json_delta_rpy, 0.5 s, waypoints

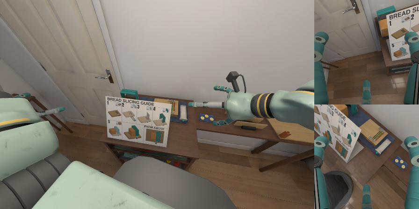R 433 -62 409, 48 57 -67, 54 -79 -28, 142, tips 0 -82 147, 71 41 147, -71 41 147. L 195 553 383, 82 22 -53, 35 -92 16, 142, tips 0 82 147, 71 -41 147, -71 -41 147. Base. Head 20 46. Camera 100 28 702, 65 24 -72, 35 -94 0

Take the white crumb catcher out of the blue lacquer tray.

{"right": {"position": {"x": 0.5, "y": 1.4, "z": 0.1}}, "left": {"position": {"x": 0.4, "y": 1.1, "z": 0.4}}, "base": {"forward": -29.6, "left": 34.4, "turn_left": -12.9}}
